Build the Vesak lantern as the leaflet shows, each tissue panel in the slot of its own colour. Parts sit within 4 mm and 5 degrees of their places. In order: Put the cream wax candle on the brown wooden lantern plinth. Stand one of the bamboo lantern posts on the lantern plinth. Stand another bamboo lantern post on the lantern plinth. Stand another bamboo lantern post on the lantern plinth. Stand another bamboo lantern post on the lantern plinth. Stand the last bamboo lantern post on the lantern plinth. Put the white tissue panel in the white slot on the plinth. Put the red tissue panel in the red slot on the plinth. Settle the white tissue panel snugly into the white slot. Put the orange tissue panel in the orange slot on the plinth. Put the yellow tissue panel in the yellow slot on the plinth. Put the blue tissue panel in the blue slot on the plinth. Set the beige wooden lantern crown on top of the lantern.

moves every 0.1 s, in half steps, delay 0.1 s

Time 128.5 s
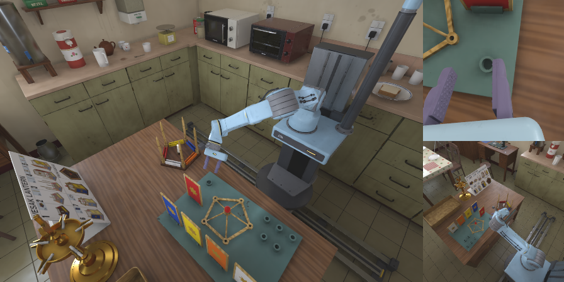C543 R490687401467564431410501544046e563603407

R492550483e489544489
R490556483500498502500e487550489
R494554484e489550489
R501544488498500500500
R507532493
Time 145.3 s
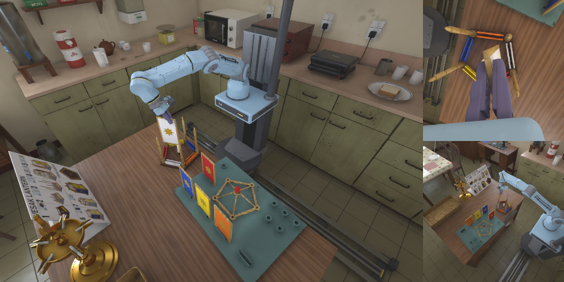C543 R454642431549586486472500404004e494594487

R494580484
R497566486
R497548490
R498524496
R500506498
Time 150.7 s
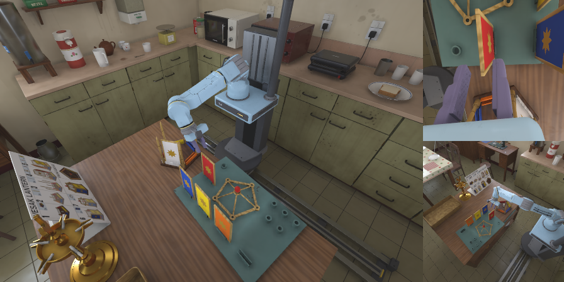C543 R488658401537586464429501429028e529598473

R523508486500510500500
R510502495
R500500500
R500500500500500500500
R500500500
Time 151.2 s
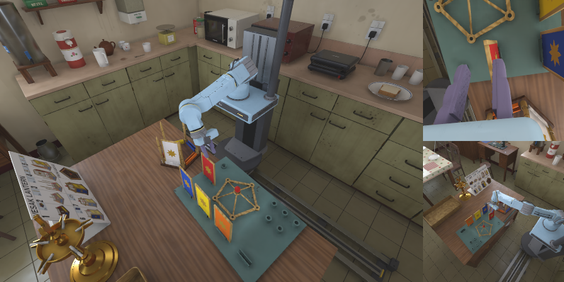C543 R495660397534586461423501436028e536600471

R500502500
R506514495
R511530491
R513542491
R510546495
R508542499
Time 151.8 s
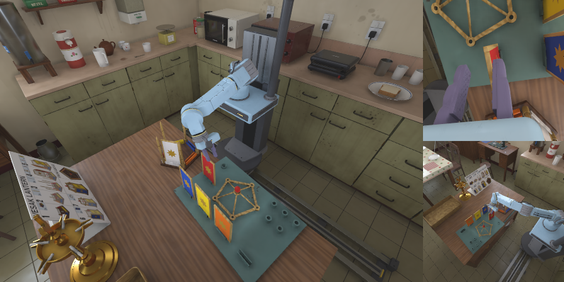C543 R497665395533586461423501436028e537603470

R506534503
R504520504
R500506502500500502500
R500500500
R500500500500500500479
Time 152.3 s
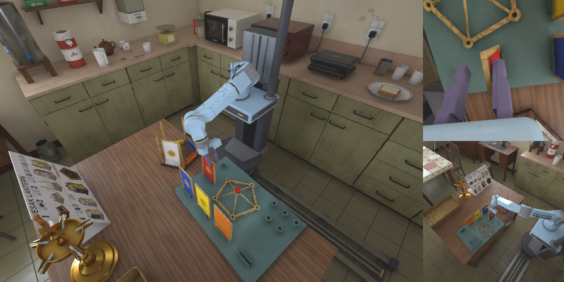C543 R498673395533586461423501436028e538605469

hold
hold
R500498500
hold
R500500500500500500497
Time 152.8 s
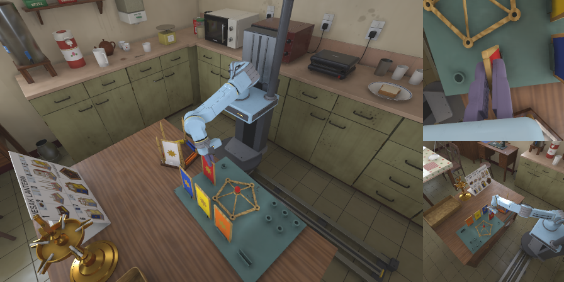C543 R498673395533586461423501436005e538605469

R500500500
hold
hold
hold
R500490500e506502499
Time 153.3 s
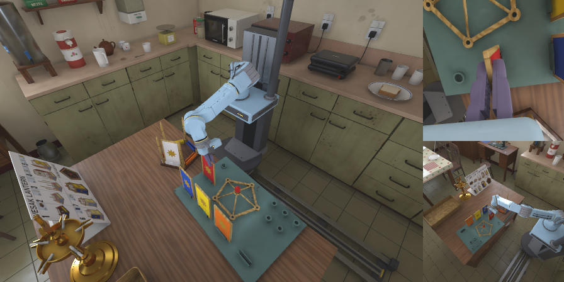C543 R498673395533586461423501436004e538605469

R500478500
R500466500
R496456504500502500500
R486448523500506500500
R474440547500512500500
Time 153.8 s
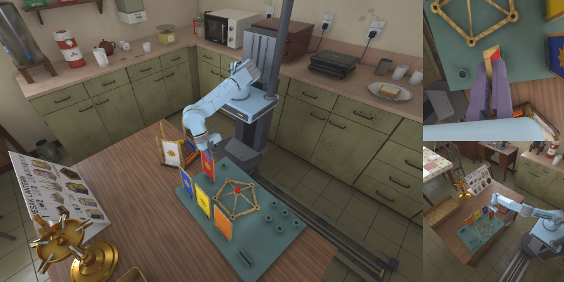C543 R498664396533586461422501437004e539602470

R460444566500516500500
R453452575500518500500
R447454577500518500500e499450530
R443452578500520500500
R441454572502520500500
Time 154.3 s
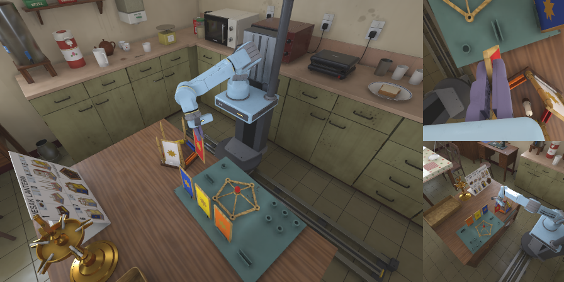C543 R485650415526586456413500450004e540587478

R434452571502520500500
R432452567500520500500
R430452565500520500500e472472523
R427452557500520500500
R423452554502520500500
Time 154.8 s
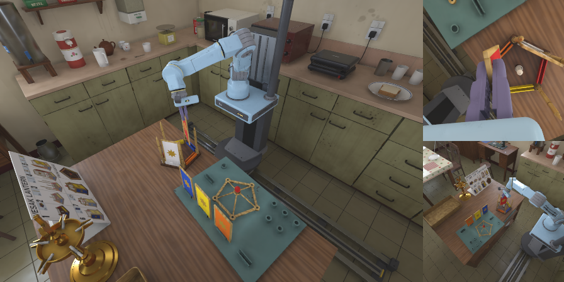C543 R467637434517586452405501468004e534576486

R418450550500520500500
R416452542500522500500
R410456525500522500500
R408464505500522500500
R422494479500520502500e444546479
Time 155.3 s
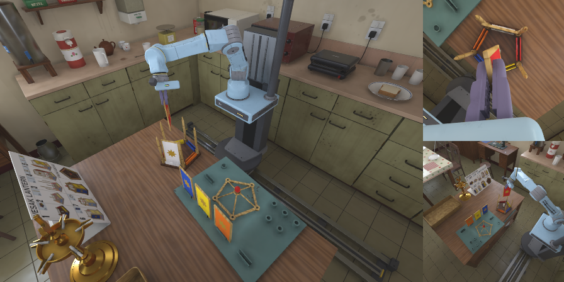C543 R444624444508586449401501487004e520574491

R440526464500514502500e455558470
R469562469500508500500
R489584489
R502596498
R502598500
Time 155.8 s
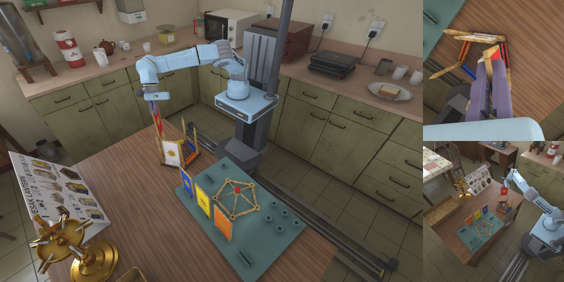C543 R433637439503586449400501497004e510586485

R502596500e501542472
R502590500e499546472
R500576500
R500554502
R500528502
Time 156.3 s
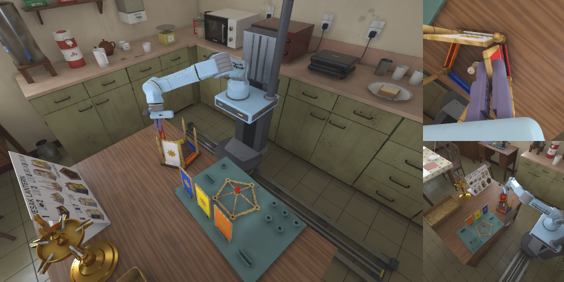C543 R433661439502586449400501497004e510596478

hold
hold
hold
R500514498
R498526498
R494522499
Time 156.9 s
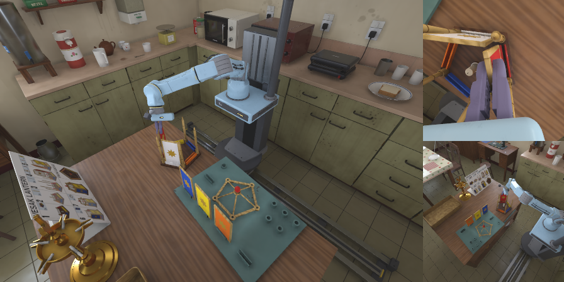C543 R433664439502586449400501497004e510598477

R492506499
R492502499
R492504499
R494510501
R498518500
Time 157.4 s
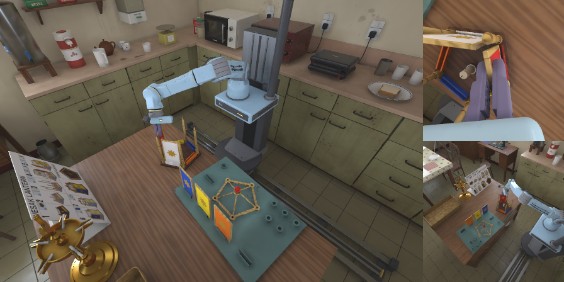C543 R431667439502586449400501497004e507601477

R500524500
R502526500
R500516500
R500506500
hold
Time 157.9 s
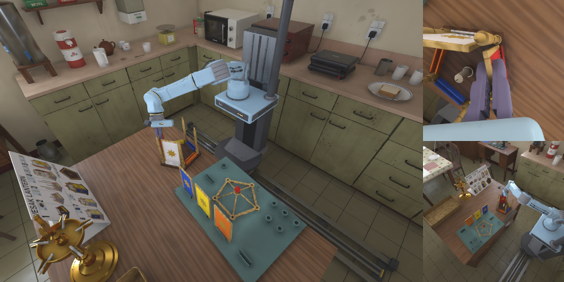C543 R431672438502586449400501497004e507604476

hold
hold
hold
R498502500500500500503
hold
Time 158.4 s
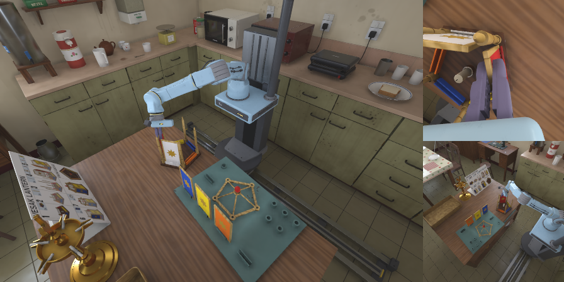C543 R431672439502586449400501497004e507604476

R498500498500498500516
hold
R500500500
hold
R500500500
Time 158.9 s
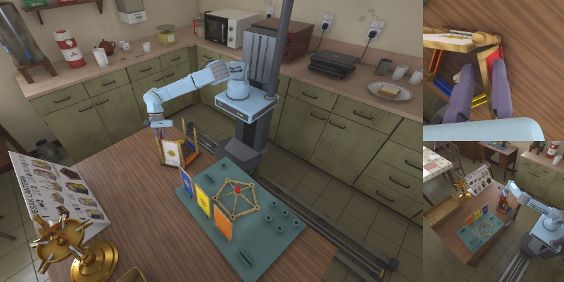C543 R430673438503586449400501496021e506604476

R496500500
R492498499
R494486499
R498468500e506492501
R500446500e509478507
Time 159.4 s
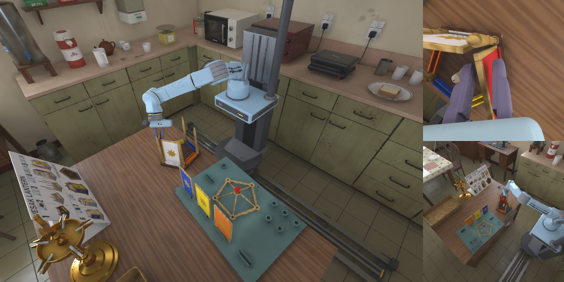C543 R429672438503586449400501496021e505604477

R500436498
R506438495500488500500
R513452491500474500500
R519470484500468500500
R519484484500466500507
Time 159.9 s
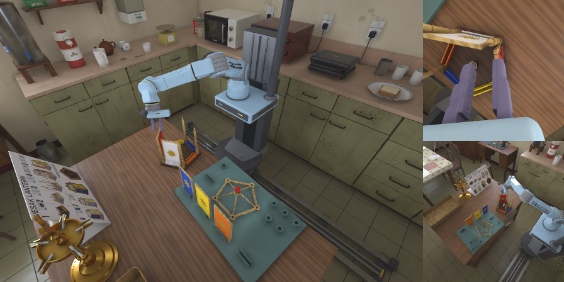C543 R431657437507586450401501486021e505596481

R519494484500464500500
R519498486500464500500
R521500486500466500500
R521502486500466500500
R521504486500464500500
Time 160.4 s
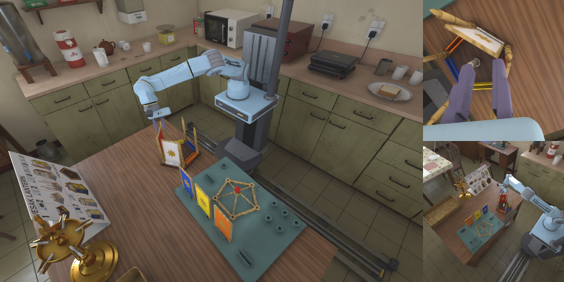C543 R436654433523586454411500455027e500595484

R521506484500464500500
R519506486500466500500
R519508486500464500500
R519508486500464500500
R519508486500464500500
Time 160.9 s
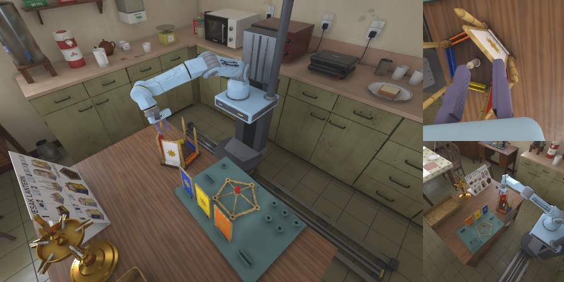C543 R442656429536586464431499428028e495598485

R521508486502466500500
R519508486502466498500
R519508486500466498500
R517510488500468500500
R515508491500474500500
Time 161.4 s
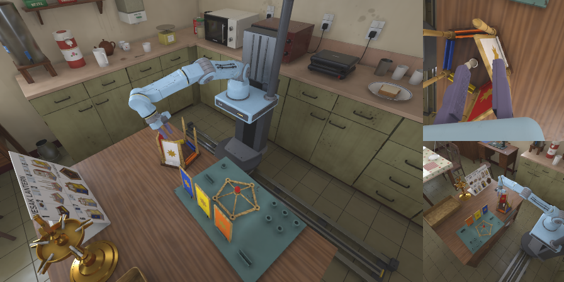C543 R447658425546586479458500409028e489606485

R509506493500482500500
R504502498500490500500
hold
hold
R510518499
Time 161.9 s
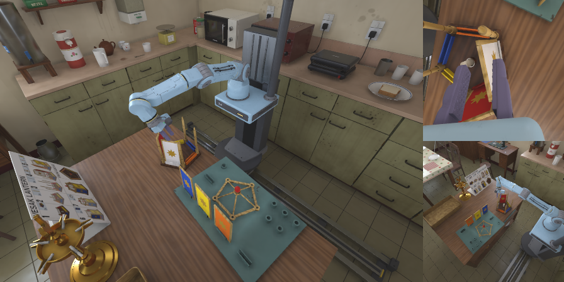C543 R449659424549586486473500404028e486611484

R520536500e530494481
R516544500
R508544499
R502540502
R502530504500500500478
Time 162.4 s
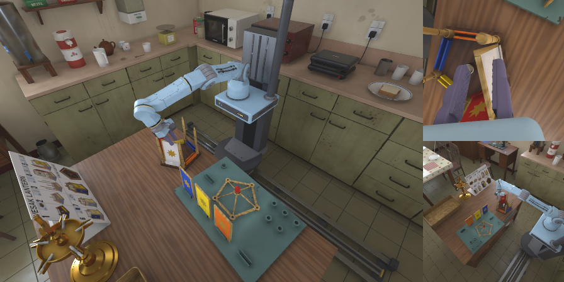C543 R452668424549586486472500404028e491611481

R500516504
hold
R500500502
hold
R500502502
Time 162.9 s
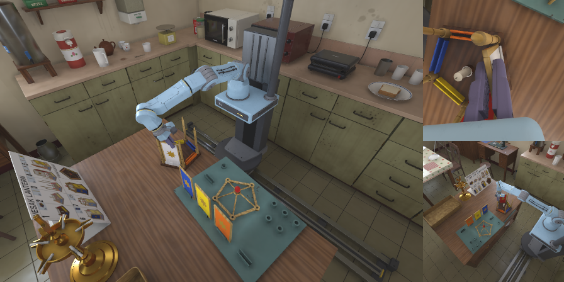C543 R453672425549586486472500404005e491612480

R500502500500500500497
hold
hold
hold
hold
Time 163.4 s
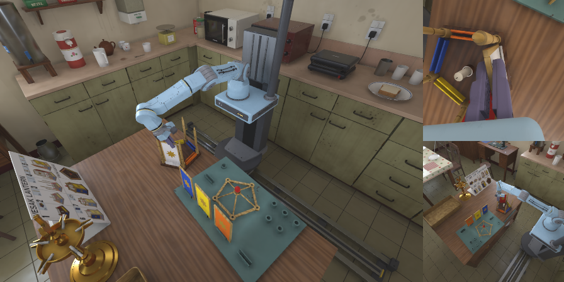C543 R453672425549586486472500404004e491612480

hold
R500502498500500500503
hold
R500502498498500500515
hold
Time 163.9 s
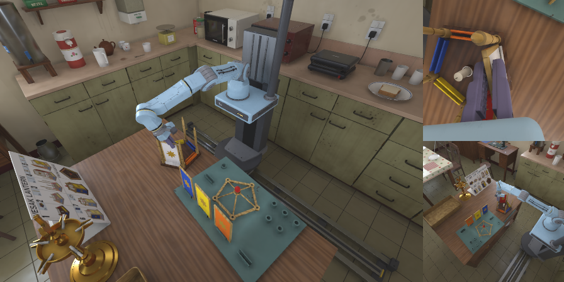C543 R453672424549586486472500404008e491613480

hold
hold
hold
R500500496
R497496492
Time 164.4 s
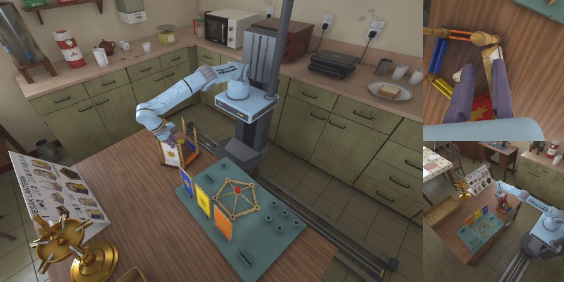C543 R453672424549586485472499404021e491612480

R497484492
R500468496
R500448500
R500436496500502500500
R502434474498514502500
